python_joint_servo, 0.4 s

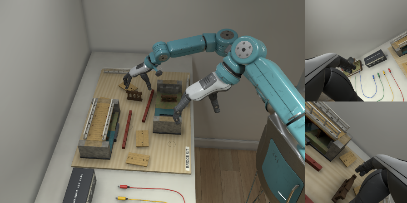R joints -27 99 30 82 83 -49 25, 520 -607 948, 0 0 -100, 92 -38 0, 94, tips 15 -8 124, 21 101 126, 4 101 126. L joints 151 -4 -87 60 -80 98 -115, 468 -63 1292, 0 0 -100, -100 0 0, 96, tips 15 12 123, 21 -106 124, 4 -106 125. Torso joints 239. Base. Camera 742 492 1909, -19 -70 -69, -97 26 0
right.servo_j([-0.469, 1.726, 0.531, 1.431, 1.453, -0.858, 0.441])
right.gripper.move(0.094)
right.move_thumb(0.015, -0.008, 0.124)
right.move_index(0.021, 0.101, 0.126)
right.move_middle(0.004, 0.101, 0.126)
left.servo_j([2.627, -0.073, -1.515, 1.045, -1.397, 1.716, -2.004])
left.gripper.move(0.096)
left.move_thumb(0.015, 0.012, 0.123)
left.move_index(0.021, -0.106, 0.124)
left.move_middle(0.004, -0.106, 0.125)
torso.move(0.239)
base.move(0.000, 0.000, 0.000)

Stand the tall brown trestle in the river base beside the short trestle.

right.servo_j([-0.600, 1.828, 0.553, 1.335, 1.505, -0.786, 0.515])
right.move_thumb(0.015, -0.007, 0.124)
left.servo_j([2.626, -0.072, -1.514, 1.046, -1.397, 1.716, -2.003])
